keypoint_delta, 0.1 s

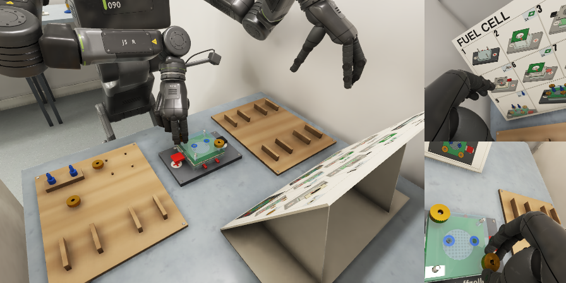R -68 386 486, 2 100 1, 3 1 -100, 17, tips 15 30 124, 24 61 126, 6 62 125, -10 42 56, -22 42 51. L 242 211 490, -1 100 0, -80 0 59, 96, tips 15 12 123, 21 -106 124, 4 -106 125, -13 -107 122, -28 -105 102. Base. Camera 446, 2 64 77, 100 -3 0

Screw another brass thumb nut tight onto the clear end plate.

R501499501504500484488500515t503517495i498491497m500492497r500499501l500500500 L500500500t500500500i500500500r500501500l500500500 B500500500
